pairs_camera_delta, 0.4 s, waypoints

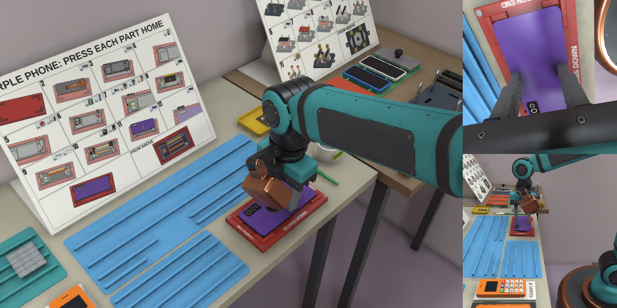R 100 85 906, -1 73 68, 68 50 -54, 44. Camera 702, 0 -73 -68

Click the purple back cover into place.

position x=+1 y=-34 z=-31 rotation rx=+0.1 ry=+0.0 rz=+0.0
